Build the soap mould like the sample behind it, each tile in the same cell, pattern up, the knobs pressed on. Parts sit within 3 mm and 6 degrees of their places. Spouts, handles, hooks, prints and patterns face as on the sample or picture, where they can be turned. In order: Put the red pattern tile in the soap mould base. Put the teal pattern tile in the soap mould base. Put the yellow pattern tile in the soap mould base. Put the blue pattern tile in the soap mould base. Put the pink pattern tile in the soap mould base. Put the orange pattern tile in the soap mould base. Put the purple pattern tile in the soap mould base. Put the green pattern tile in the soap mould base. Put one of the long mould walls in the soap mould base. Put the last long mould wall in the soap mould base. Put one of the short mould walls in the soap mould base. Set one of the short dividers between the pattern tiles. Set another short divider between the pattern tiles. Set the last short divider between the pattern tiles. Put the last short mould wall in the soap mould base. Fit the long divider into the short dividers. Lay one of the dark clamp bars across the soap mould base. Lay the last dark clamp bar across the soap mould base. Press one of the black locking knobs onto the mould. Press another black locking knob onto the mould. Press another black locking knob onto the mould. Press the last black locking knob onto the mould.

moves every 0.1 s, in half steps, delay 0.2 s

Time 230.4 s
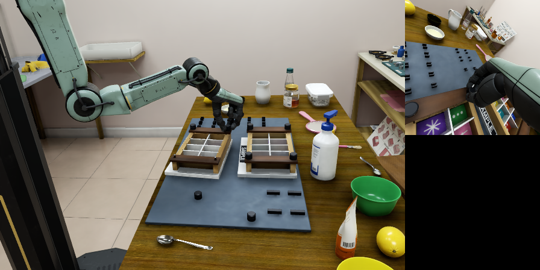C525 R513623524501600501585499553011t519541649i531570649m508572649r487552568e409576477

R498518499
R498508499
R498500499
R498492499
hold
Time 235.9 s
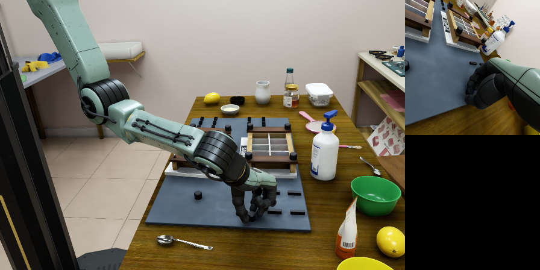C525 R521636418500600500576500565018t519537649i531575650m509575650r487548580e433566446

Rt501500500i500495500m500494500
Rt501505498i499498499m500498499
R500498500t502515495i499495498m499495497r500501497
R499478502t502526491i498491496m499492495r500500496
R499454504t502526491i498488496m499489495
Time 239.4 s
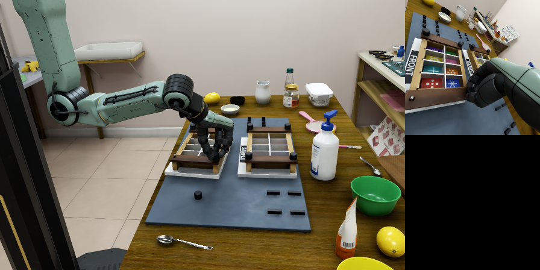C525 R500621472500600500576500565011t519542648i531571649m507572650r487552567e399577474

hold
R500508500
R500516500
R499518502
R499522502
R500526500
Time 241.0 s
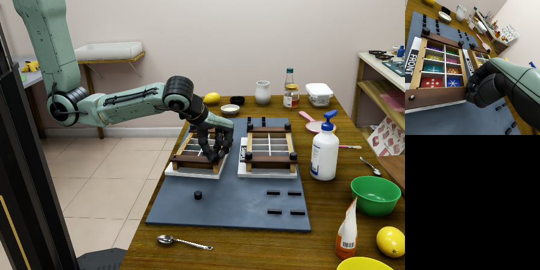C525 R500622472500600500576500565011t519541648i532570649m507571649r487552567e399577474

Rt501512496i498495498m500494497
R500498500t500499500i500499500m500499500
Ri500501500m500501500
hold
Rt500500499i500501500m500501500
Ri500501500m500501500
Rt500495500i500505500m500505500r500500501
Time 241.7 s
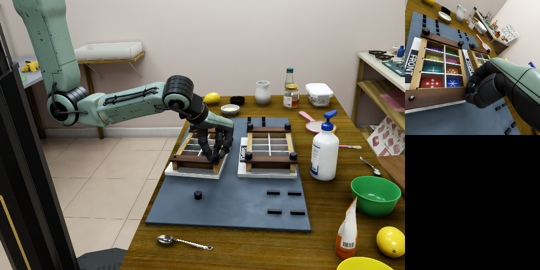C525 R500622472500600500576500565016t519538648i532573650m507574650r487552567e399577474

R499496502t500494501i499507500m500507500r500498505
R499478502t501495501m501506500r500497508
R499462498t501498500i499503500m501502500r500497508
R491460481500496500500r500499507
R481472462500492500500t500501500
R471500440500488500500r500500503
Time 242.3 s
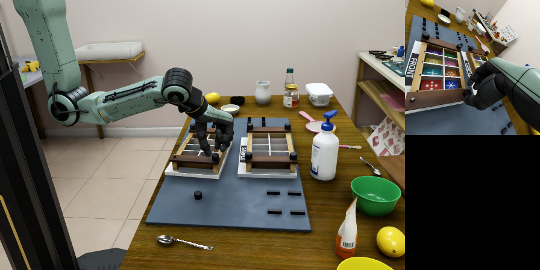C525 R499615470500600500575500566027t520533648i531579650m508580650r487548577e400577473

R464526426499484502500
R462538421499482502500
R463538423499484502500
R466540435499486502500
R474542449499488502500
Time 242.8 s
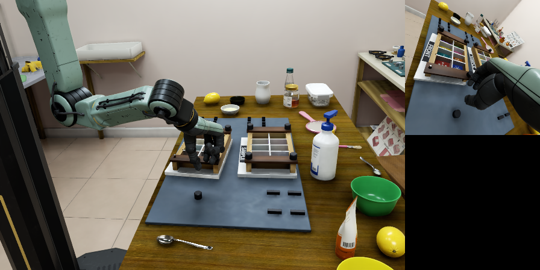C525 R490620451501600500565499576026t520534649i531579650m508579650r487548579e403576471

R487540472
R496532491
R500518500
R499506502
hold
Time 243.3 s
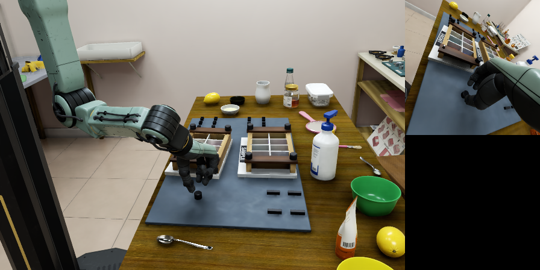C525 R486629444500600501561500579026t520534649i531579650m508579650r487548579e404576469

hold
R500514500
R500526500
R498530499
R498526499
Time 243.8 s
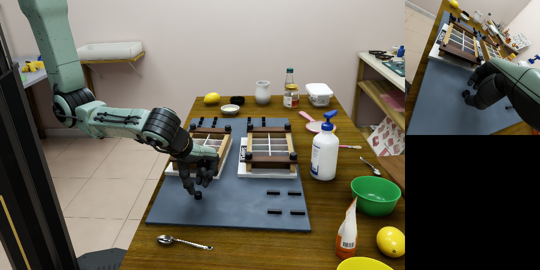C525 R486633444500600500561500579026t520534649i531579650m508579650r487548579e404576469

R500516500
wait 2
Rt500502500i500499500m500499500
R500502500t500505500i500496500m500495500
hold
Rt500505500i500496500m500495500
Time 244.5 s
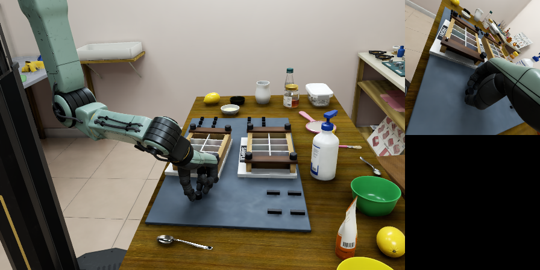C525 R486636444500600500561500579023t520536649i531578650m508578650r487548579e404576469

Rt500505500i500496500m500495500
Rt499500500i500496500m500498500
Rt500499500i500495500m500501500
R499498502500498500500t500507498i499498499m500497499
R492484512500494500500t502518495i499496498m500493497r500501497
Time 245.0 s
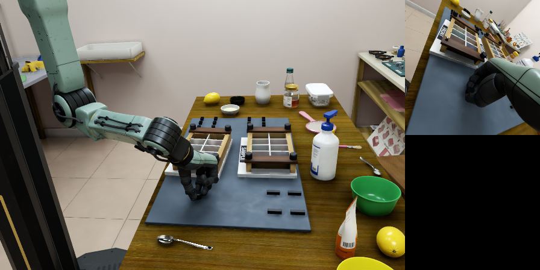C525 R486636444500600500561500579016t519538649i531572650m508574650r487548579e404576469

R486468529500490500500t502522493i499494497m499491496r500500496
R474460551500484500500t502519494
R464454569500478500500t502519493i498490497m499490496r500500497
R462452579500474500500t502521493i498490497m500488495r500500497
R462454579502472501500t502523491i498488496m500487494r500500497
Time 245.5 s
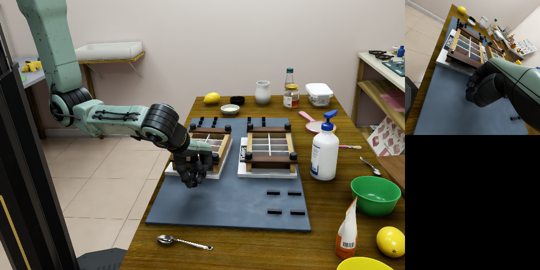C525 R481628455500600499551500586011t520542648i531573649m507573650r487548575e399577474

R460454576502474501500i498488496r500501497
R460454576502474501500r500501497
R464464571502476501500t501522492r500501497
R471480559502480501500
R484504535501488502500r500501497
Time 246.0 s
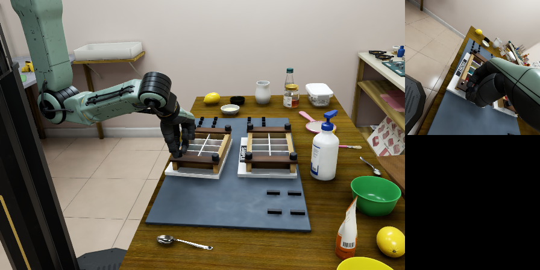C525 R470615475501600499528501596011t521543648i532572650m508573650r487550571e389576478

R495522511
R500520500
R501508498502500499500t500522492r500501499
hold
hold
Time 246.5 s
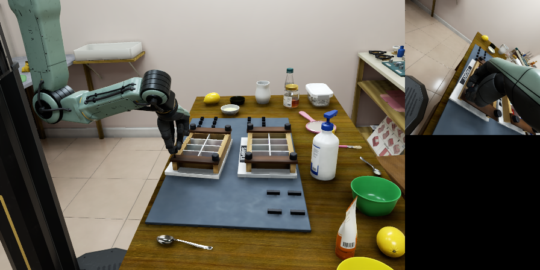C525 R468618480500600500523500597011t521543648i532572650m508573650r487551568e387576478

R500502500
R501506498
R501508498
R500508500
R500508500
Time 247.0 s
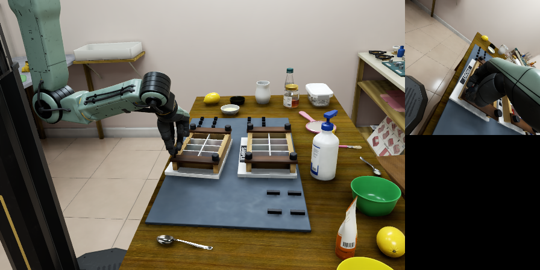C525 R468619479500600500523500597011t521543648i531572650m508573650r487551567e387576478

R500510500
R500508500
R500508500
hold
R500508500
hold
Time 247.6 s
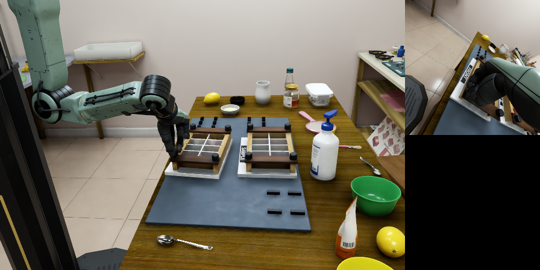C525 R468620479501600500523500597011t521543648i531572649m508573649r487551567e387576478

hold
Rt499518494i497490497m500489496
Rt498516494i498492497m500491496
R500504500t498515495
R500512500m500491496
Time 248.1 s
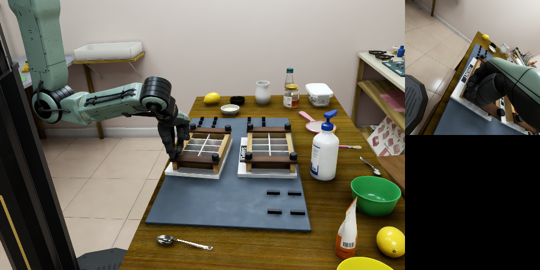C525 R468621479500600500523500597011t520542648i531572650m508573650r487551567e386576478

R500516500t500517494
R500520500t500520493i498492497m500490496
R500524500t500522492i498491497m500489496
R502528501t503524491
R502530501
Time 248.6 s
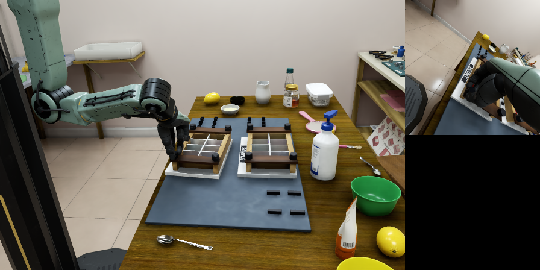C525 R468622479501600500523499597011t520541648i531571649m508572649r487551567e386576478

hold
R502522501
R500510500
R500502500
R501496502
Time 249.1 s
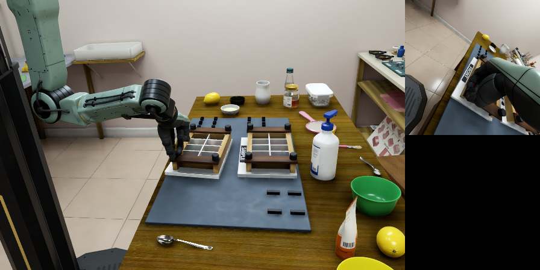C525 R468622479501600500523499597011t520542648i531571649m508572649r487551567e386576478

R499492502
hold
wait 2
R502496501t501512496i499495498m500494497
R502498501t499500500i500499500m500499500
Rt500499500i500501500m500501500
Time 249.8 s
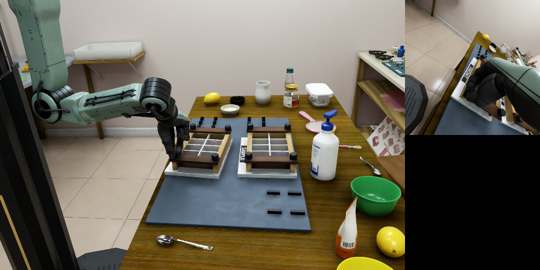C525 R468622479500600500523500597012t520541648i532572649m508572650r487551567e386576478

hold
Rt500500499i500501500m500501500
Ri500501500m500502500
Rt500496500i500505500m500505500r500500501
R500496500t500490500i500510500m500509500r500498506
R500476500t499486500i499514500m500510500
R500450500t499487500i499513500m500511500r500499506
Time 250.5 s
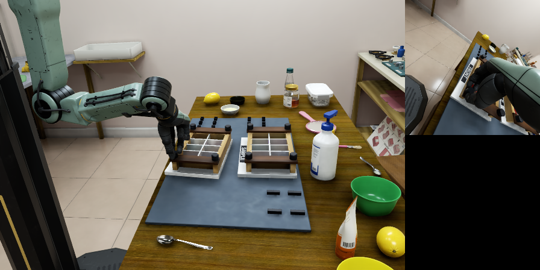C525 R468621479500600500523500597020t520537648i532576649m508577650r487551568e386576478

R504428499500502500500t500489501i499511501m500511500r500499507
R515420498499504502500t500490501i500510501m500511500r500499506
R546430498499510502500t500489500i500511500m500511500
R575444498502518501500t500491500m500508500r500500502
R592454496502522501500i500504500
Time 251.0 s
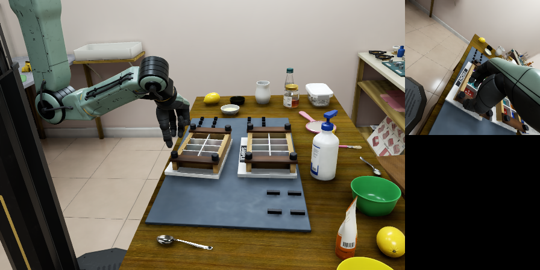C525 R471605479500600499525500597057t520519649i531595650m508594650r487549578e394576475

R599460496500524500500
R594464497500524500500
R582472497500520500500
R552496498501512498500
R525516499501506498500
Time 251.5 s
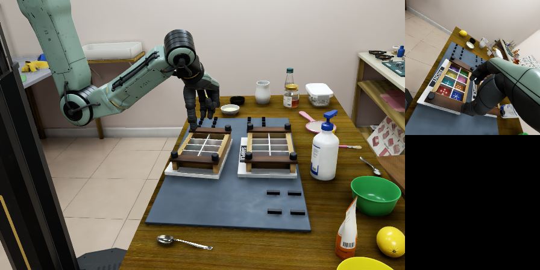C525 R496593478499600500545501589070t519511649i531601650m508600650r487549580e415575469

R506516500
hold
hold
hold
hold
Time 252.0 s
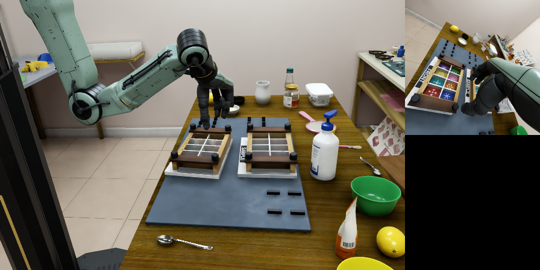C525 R501595478500600500549500587070t519511649i531601650m508600650r487549580e416575469

hold
hold
hold
hold
hold
